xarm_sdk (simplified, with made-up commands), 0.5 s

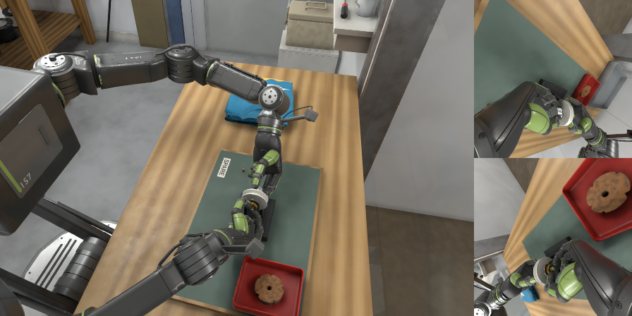R 589 49 88, -4 100 -2, 50 1 -86, 7, tips 17 30 107, 18 61 108, 6 44 66, -10 42 58, -22 41 53. L 594 95 95, -22 -97 -6, -34 2 94, 15, tips 15 -32 124, 23 -62 125, 6 -62 124, -10 -43 56, -22 -42 51. Base. Camera 664 -398 742, -16 65 -74, 97 25 1
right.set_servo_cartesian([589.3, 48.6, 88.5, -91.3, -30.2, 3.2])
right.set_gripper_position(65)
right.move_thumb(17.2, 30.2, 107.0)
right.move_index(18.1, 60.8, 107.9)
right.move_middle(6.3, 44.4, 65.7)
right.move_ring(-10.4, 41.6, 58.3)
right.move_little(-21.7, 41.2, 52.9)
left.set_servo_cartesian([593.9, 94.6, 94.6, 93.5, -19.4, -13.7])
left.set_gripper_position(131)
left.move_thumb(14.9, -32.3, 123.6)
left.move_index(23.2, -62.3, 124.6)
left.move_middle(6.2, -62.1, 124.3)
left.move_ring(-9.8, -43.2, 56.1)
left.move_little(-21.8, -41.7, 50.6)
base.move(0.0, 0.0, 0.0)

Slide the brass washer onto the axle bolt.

right.set_servo_cartesian([589.4, 48.7, 88.2, -91.3, -30.2, 3.2])
right.set_gripper_position(139)
right.move_thumb(17.1, 25.1, 106.8)
right.move_index(17.0, 69.0, 107.8)
right.move_middle(6.3, 43.4, 68.8)
right.move_ring(-10.4, 41.6, 60.3)
right.move_little(-21.7, 41.2, 54.9)
left.set_servo_cartesian([593.9, 94.7, 95.0, 93.4, -19.5, -13.7])
left.set_gripper_position(0)
left.move_thumb(16.9, -48.6, 117.6)
left.move_index(21.6, -53.3, 121.7)
left.move_middle(5.9, -53.7, 121.1)
left.move_ring(-10.0, -43.0, 56.0)
left.move_little(-21.3, -41.3, 50.8)
